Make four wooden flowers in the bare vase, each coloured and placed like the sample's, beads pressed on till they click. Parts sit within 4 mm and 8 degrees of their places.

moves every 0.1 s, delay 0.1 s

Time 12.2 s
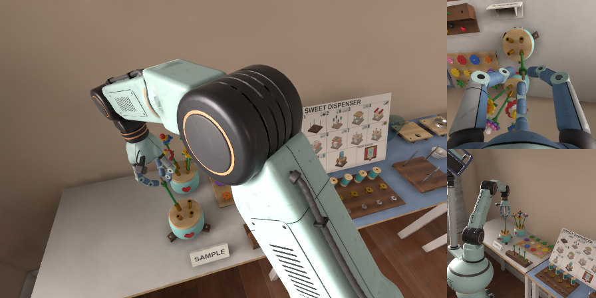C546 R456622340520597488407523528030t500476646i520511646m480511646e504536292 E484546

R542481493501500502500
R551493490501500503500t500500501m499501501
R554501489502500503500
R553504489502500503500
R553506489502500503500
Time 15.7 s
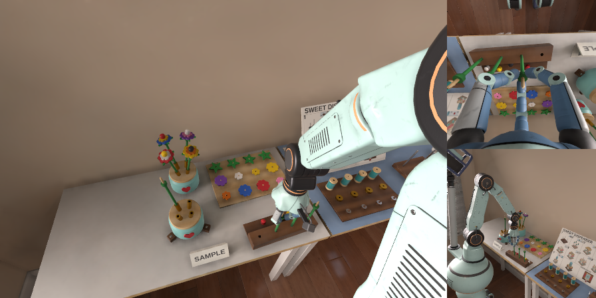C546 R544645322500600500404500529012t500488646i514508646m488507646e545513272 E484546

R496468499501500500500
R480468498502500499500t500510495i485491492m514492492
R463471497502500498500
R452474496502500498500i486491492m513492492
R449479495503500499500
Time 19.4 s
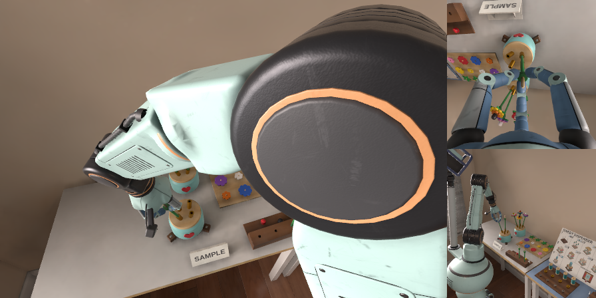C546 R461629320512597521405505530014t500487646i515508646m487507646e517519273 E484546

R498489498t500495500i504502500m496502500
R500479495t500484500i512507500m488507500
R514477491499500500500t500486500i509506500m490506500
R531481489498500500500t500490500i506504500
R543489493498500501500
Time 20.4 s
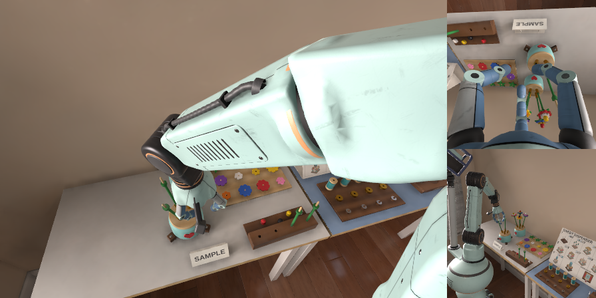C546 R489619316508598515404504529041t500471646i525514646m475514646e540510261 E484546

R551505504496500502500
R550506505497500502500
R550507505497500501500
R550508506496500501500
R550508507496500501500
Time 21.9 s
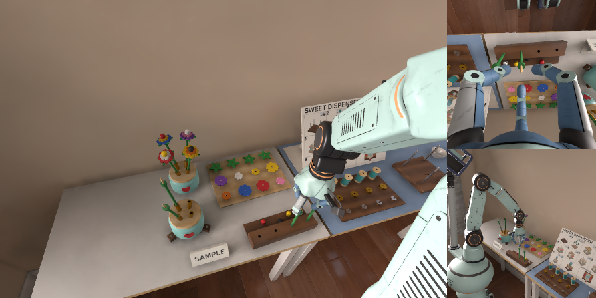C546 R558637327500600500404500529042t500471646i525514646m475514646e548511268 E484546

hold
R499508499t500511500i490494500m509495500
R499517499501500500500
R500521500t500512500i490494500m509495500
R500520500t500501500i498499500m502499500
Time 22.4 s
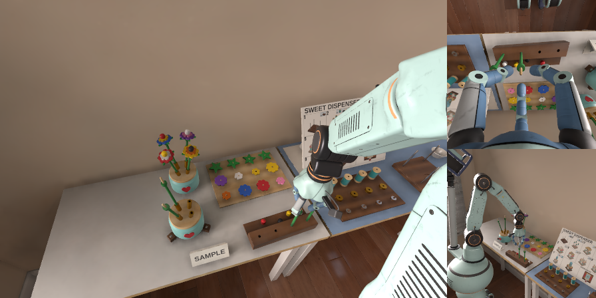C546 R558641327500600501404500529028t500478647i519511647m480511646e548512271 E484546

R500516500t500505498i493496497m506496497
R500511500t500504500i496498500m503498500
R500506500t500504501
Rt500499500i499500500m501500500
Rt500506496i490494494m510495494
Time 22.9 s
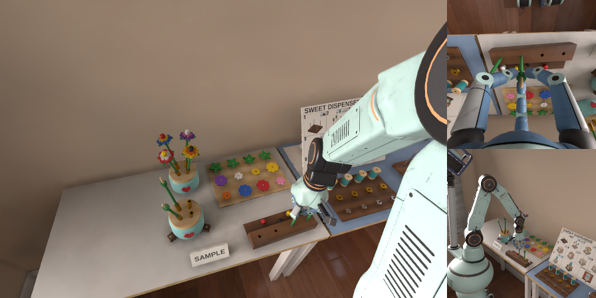C546 R558648327500600501404500529015t500485647i513508647m485508646e549514277 E484546

Rt500512492i483490488m517491489
Rt500513493i482490488m517491489
R500498500t500513493m517490489
R500490500m517490489
R500481500i482491488
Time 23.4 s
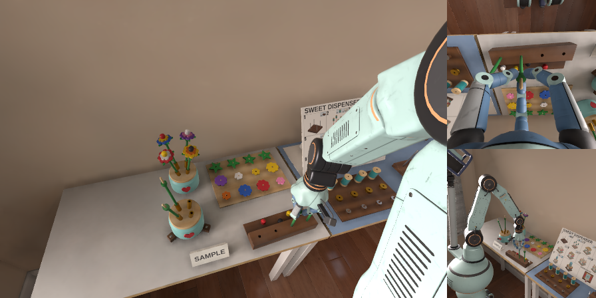C546 R558648327500600501404500529012t500486645i512506645m487507644e549514277 E484546

R500473500
R496468501
R481468505498500501500
R466470510497500501500
R456474513497500502500
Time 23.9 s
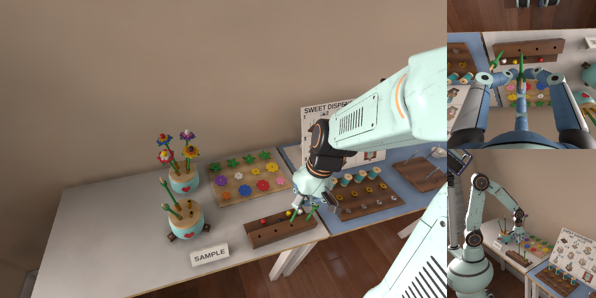C546 R552632328499600500404500529012t500486645i511506645m487507644e546510264 E484546

R452478514496500503500
R450481514496500503500
R449483515496500503500
R447484515495500504500
R448486514495500504500i482492489
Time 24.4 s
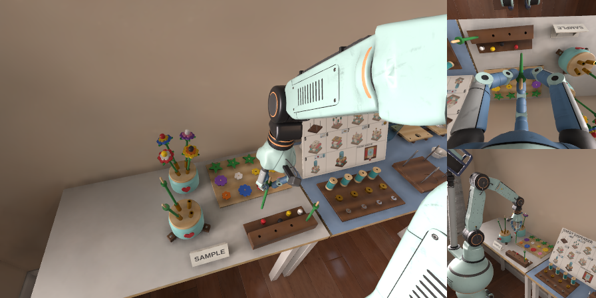C546 R529621335497600494404499529012t500486645i511506645m487507644e544511267 E484546

R448487514495500504500
R447487515495500504500
R446489515496500504500
R447491514496500504500
R447494513496500503500
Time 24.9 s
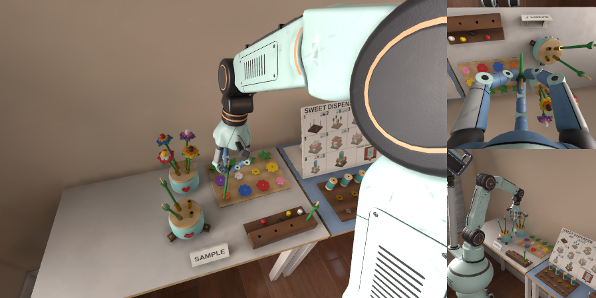C546 R500613342491599485404496529012t500486645i511506645m487507644e536516278 E484546

R448498512497500503500
R460507507
R476514502499501502500
R490511500
R497504500500500501500
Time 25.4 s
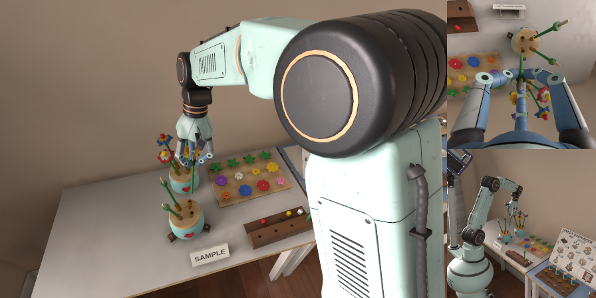C546 R477615347488597480405494530012t500486645i511506645m487507644e526523289 E484546

hold
hold
R499509499
R499517497
R498517497
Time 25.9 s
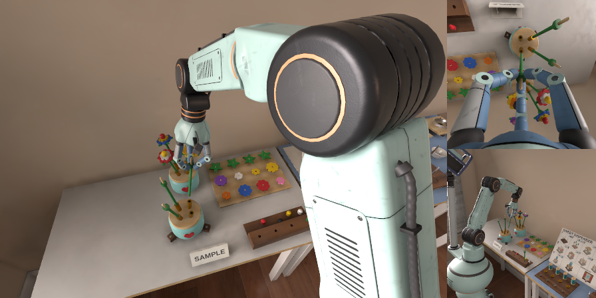C546 R476619346487597480405493530012t500486645i511506645m487507644e525524290 E484546

R498512498
R499510498
R499509498
R499510498
R499512498
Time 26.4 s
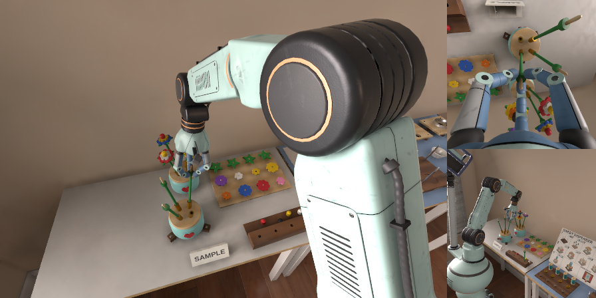C546 R476625345487597480405493530012t500486645i511506645m487507644e524525291 E484546

R499512498
R499512497
R499507498
hold
hold
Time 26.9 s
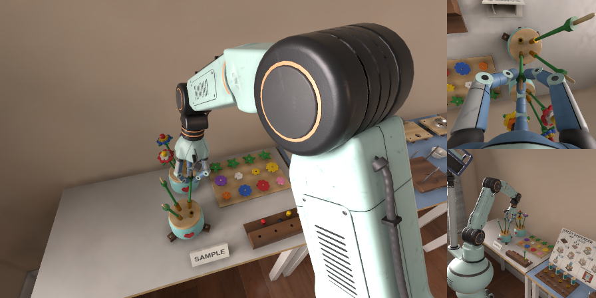C546 R475629344487597481405493530012t500486645i511506645m487507644e523526292 E484546

R500500500500500499500t500509495i486494492m514493492
Rt500503499i495498498m505498498
Rt500499500i501500500m499500500
R500498501t500497500i503502500m497501500
R501489503t500495500i504502500m496502500
R505478504t500488501i512507501m489507501
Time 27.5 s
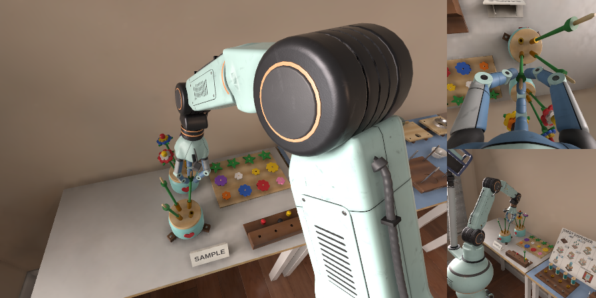C546 R475628344488597480405494530017t500483645i514507645m485508645e523526292 E484546

R517472503t500489501m491506501
R530471502501500499500t500492501m493505501
R541480499502500499500m497502501
R548491495502500498500
R551498493503500498500
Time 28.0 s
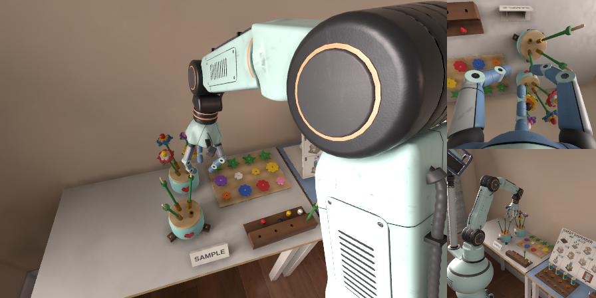C546 R487616345488598482405494530040t500472646i525514646m475514646e531520286 E484546

R550501493503500498500
R550503492503500497500
R550505492503500497500
R551507492503500497500
R551508492503500497500
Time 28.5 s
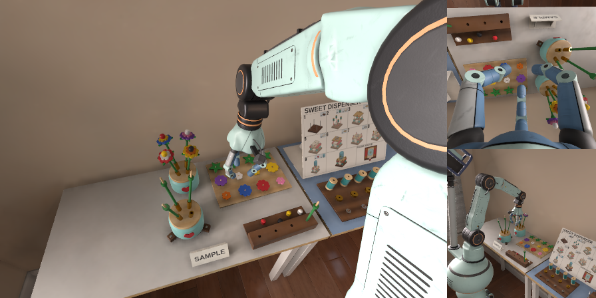C546 R518617341492599489405495530041t500471646i525514646m475514646e542513273 E484546

R549509492504500497500
R549510491504500497500
R550511491503500496500
R549512492503499496500
R548514492503500497500
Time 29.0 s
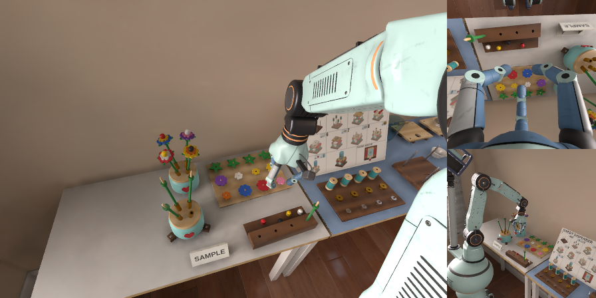C546 R545623336496600495404498530041t500471646i525514646m475514646e547511268 E484546

R548515491503500498500
R547517491503500498500
R544520492502500497500
R531523495
R516522498
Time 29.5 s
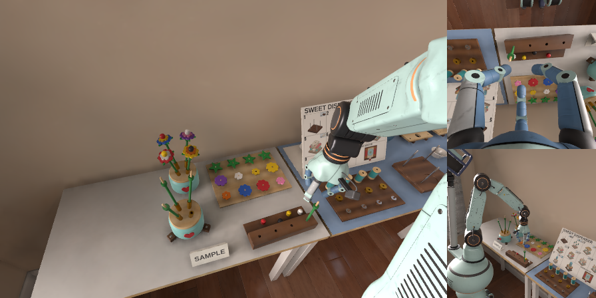C546 R568631332498600500404499529041t500471646i525514646m475514646e550511269 E484546

R506513499
R502504500501500499500
hold
hold
R500509500t500505500i495498500m505497500
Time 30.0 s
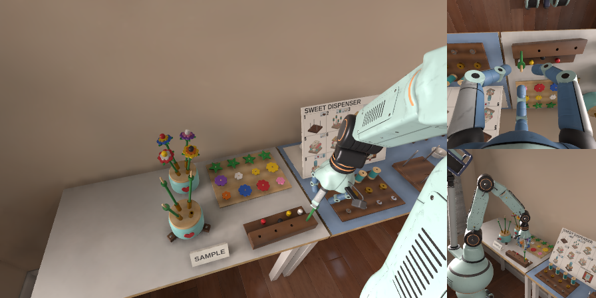C546 R573637331500600500404500529041t500471646i525514646m475514646e552513273 E484546

R500517500t500511500i490495500m510494500
R500521500t500511500m510494500
R500520500t500511500i490494500m510494500
R500516500t500504499i495497498m506497498
R500512500t500504500i497498500m504498500
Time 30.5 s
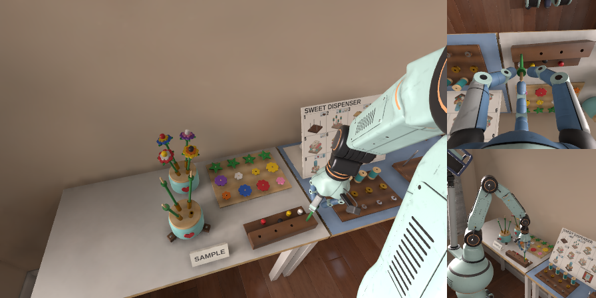C546 R573646331500600500404500529017t500484646i515509647m485508647e554516281 E484546

Rt500504498i495497497m506497497
R500502500t500510496i488493494m512493494
Rt500515492i480489488m519489488
Ri482489489
Rt500513493i483490490m517491490
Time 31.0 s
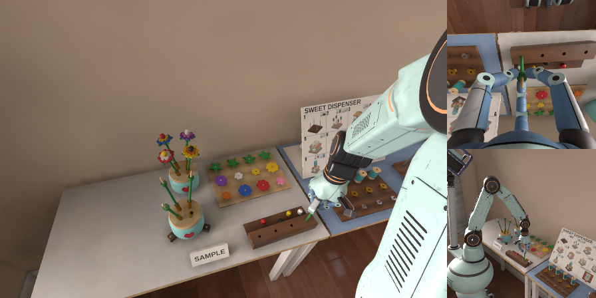C546 R573648331500600500404500529012t500486646i513507646m488507646e554516282 E484546

R500499500i484491491
R500491500t500512494m516492491
R500482500
R500474499i485491491m515492491
R497470499
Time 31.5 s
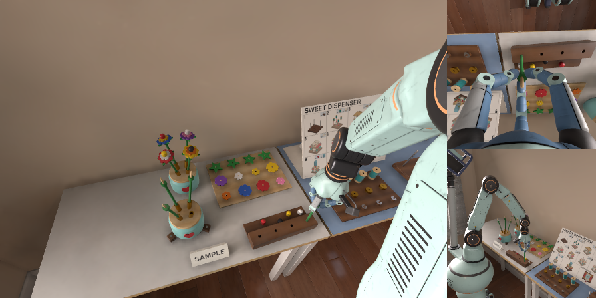C546 R573644331500600500404500529012t500486646i513508646m488507646e553515279 E484546

R484469499501500501500
R469472497501500502500
R459475495501500503500
R454479494501500503500
R452482495502500504500
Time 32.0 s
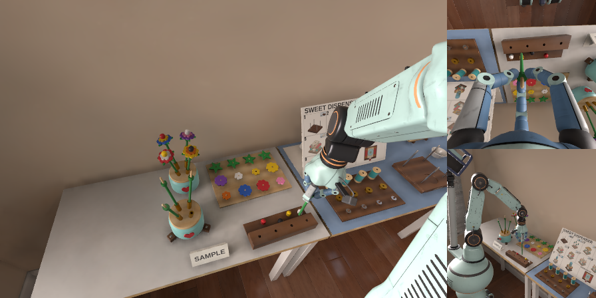C546 R561629330498600502404497529012t500486646i513508646m488507646e548510263 E484546

R451483495502500505500
R451485495502500505500
R450486495502500505500
R449487495502500506500
R449487495502500506500
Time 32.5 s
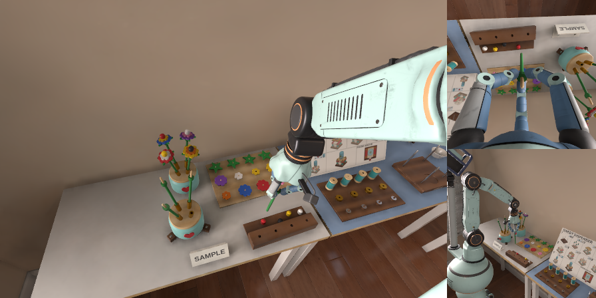C546 R534620327492599507405490529012t500486646i513508646m488507646e547508252 E484546

R449489495502500505500
R449489495502500505500
R449491495502499506500
R447492496502499505500
R447495496502500504500
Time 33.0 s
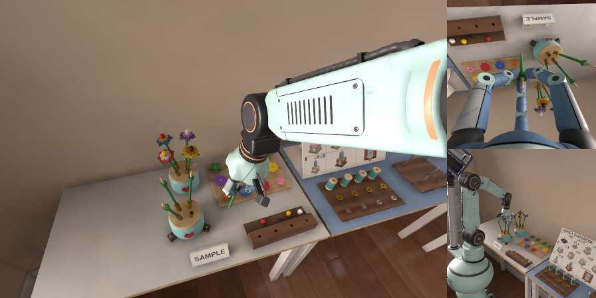C546 R506613325484598511406481528012t500486646i513508646m488507646e549508250 E484546

R449499497501500504500
R462508498501500504500
R477514501
R489511501
hold
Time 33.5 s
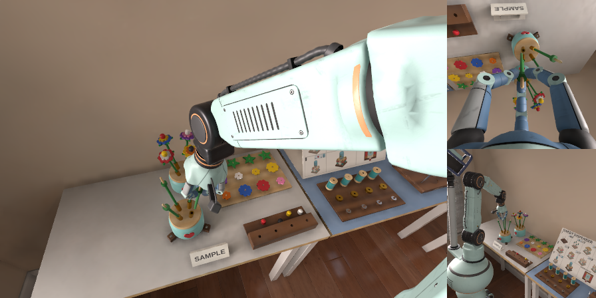C546 R484615324479597513407476528012t500486646i513508646m488507646e544509258 E484546

R500501500
hold
R500502500
R498510501
R497518502499499501500
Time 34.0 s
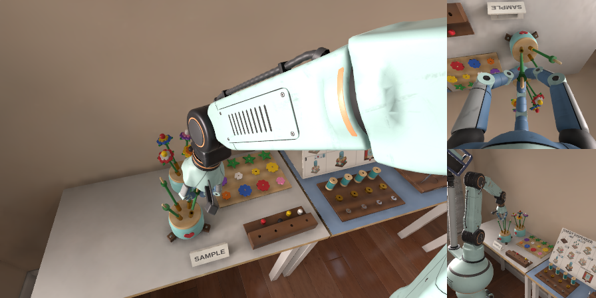C546 R483616324478597513407475528012t500486646i513508646m488507646e544509259 E484546

R497517503
R498512502
R498511501
R497513501
R496514502
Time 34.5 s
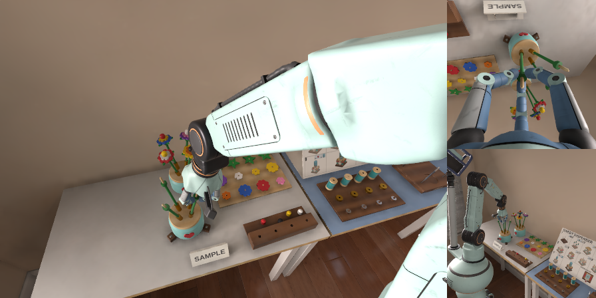C546 R482624325477597512407475527012t500486646i513508646m488507646e540511264 E484546

R497513502
R499509501
R500503500
hold
hold
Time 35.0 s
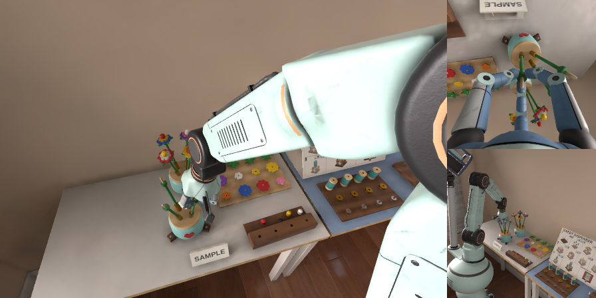C546 R481629325477597512407475527012t500486646i513507646m488507646e537512267 E484546

Rt500495499i502501499m498502499
Rt500494498i504503499m495503499
Ri504503499
Rt500493499i504503499m495503499
Rt500492502i507504501m494503500
Ri507503502m493504502
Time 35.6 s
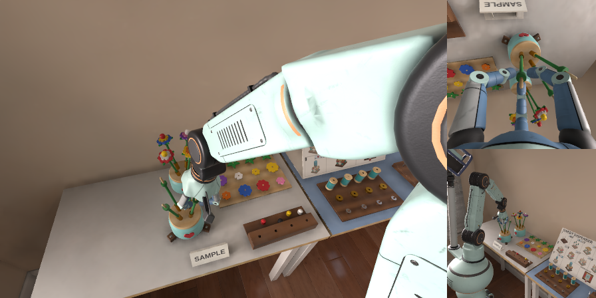C546 R481629325477597512407475527023t500480644i517510644m483509645e537512267 E484546

Ri505502502m491505502
Rt500499501m491505502
Rm492505501
Rm492505501
Rm492505500
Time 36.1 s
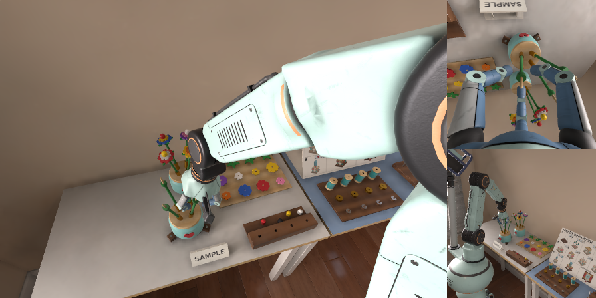C546 R481629325477597512407475527040t500474646i523513646m472516647e537512267 E484546

Rm492505500
R500498500m492505499
R503488499m494504500
R507476499
R515467506m498501500
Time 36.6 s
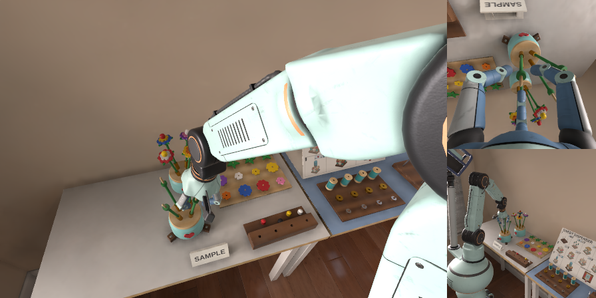C546 R481627325477597512407475527049t500474646i523513646m461522646e538511265 E484546

R523465518
R527475532
R528489542
R525505547
R521518546
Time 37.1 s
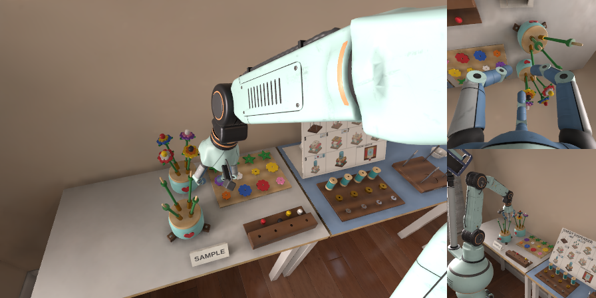C546 R493613337477597512407474527050t500474646i523513646m460523647e542510263 E484546

R515529542
R510536539500501499500
R506542536499504497500
R503545532497506495500
R499548529496508493500
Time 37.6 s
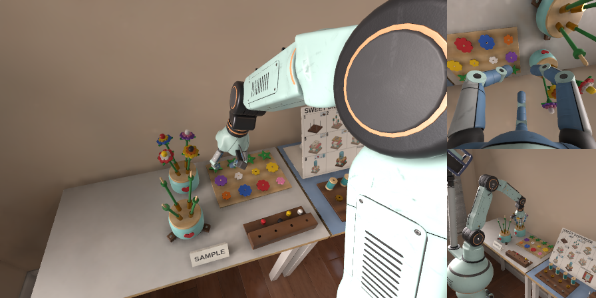C546 R501631361480597510407478531050t500474646i523513646m460523647e535522290 E484546

R496549527495510492500
R494549523495510492500
R494551521495510492500
R493550520496509492500
R491546518498507494500
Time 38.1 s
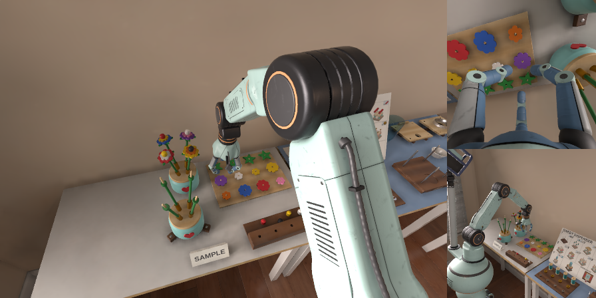C546 R500655374494600502412493547050t500474646i523513646m460523647e527538308 E484546

R490529519500504497500
R489512521
R488503522500500499500
R488502523
R490505518501500500500
